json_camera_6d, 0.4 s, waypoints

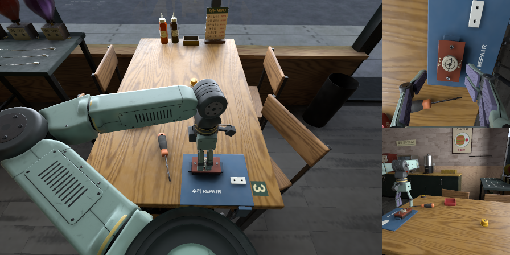R 39 93 597, -1 64 77, 7 76 -64, 76. Base. Head 0 50. Camera 598, 0 -64 -77
{"arm": {"position": [0.039, 0.093, 0.597], "rotation": [0.998, -0.048, 0.048, 0.068, 0.764, -0.641], "gripper": 0.076}, "base": [0.000, 0.000, 0.000], "head": [0.001, 0.872]}

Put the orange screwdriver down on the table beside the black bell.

{"arm": {"position": [0.052, 0.121, 0.619], "rotation": [1.000, 0.010, -0.011, -0.015, 0.765, -0.644], "gripper": 0.076}, "base": [0.000, 0.000, 0.000], "head": [0.000, 0.872]}
